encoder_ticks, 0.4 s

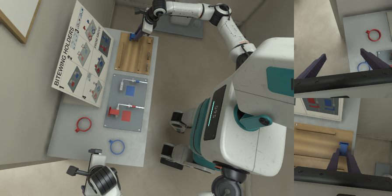R joints 61 62 -59 88 -107 75 11, 565 -395 36, 33 7 -94, 20 -98 0, 25. L joints 64 58 -47 106 -115 100 49, 524 342 134, 34 7 -94, 21 -98 0, 128. Torso joints 362. Base. Camera 406 229 960, -2 -30 -95, -94 -32 11
2741,2755,1375,3054,831,2897,2172,25,2771,2702,1509,3258,740,3184,2607,128,362,0,0,2048

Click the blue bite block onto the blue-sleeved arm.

2750,2756,1378,3057,834,2910,2173,0,2771,2703,1510,3258,740,3184,2607,128,362,0,0,2048
